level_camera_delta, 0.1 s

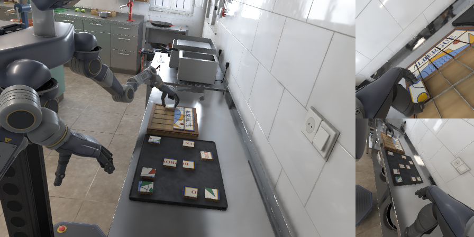R -183 441 517, 0 100 0, 76 0 66, 96, tips 15 -12 123, 21 106 124, 4 106 125, -13 107 122, -28 104 102. L 35 677 1504, 16 99 1, -99 16 4, 51, tips 15 -13 124, 23 -79 125, 7 -79 125, -10 -42 56, -22 -42 51. Base. Camera 715, 6 45 89, 99 -12 0

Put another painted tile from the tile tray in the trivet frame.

R500500500 L499505500500500500485t501485498i499507499m500508499r500500500l500500500 B500500500
